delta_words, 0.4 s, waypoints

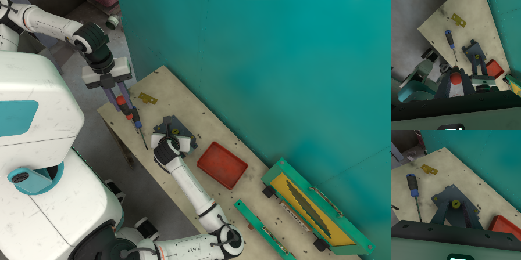R -36 992 446, 6 79 61, 99 0 -11, 42. L -197 806 453, 17 97 -20, 96 -12 24, 28. Base. Camera 1049, 4 91 42, 100 -4 0

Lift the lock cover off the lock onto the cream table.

R right 0 close 40 L right 0 tipaway 0 close 27 B500500500
